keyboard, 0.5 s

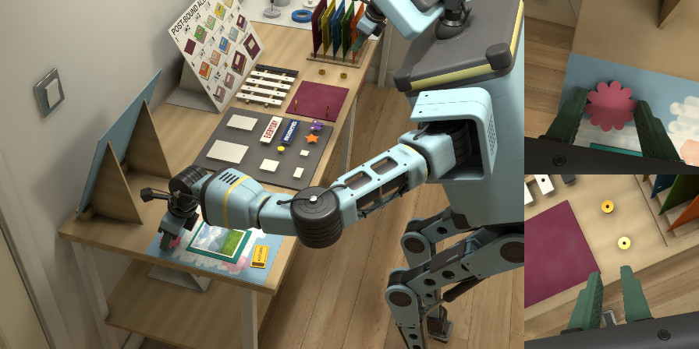R 290 999 1744, -31 93 20, 52 -1 85, 20. L -236 1122 1045, -32 94 12, 32 -1 95, 50. Base. Camera 1144, -1 66 75, 100 1 0

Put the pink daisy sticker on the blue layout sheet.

L> f3 z15
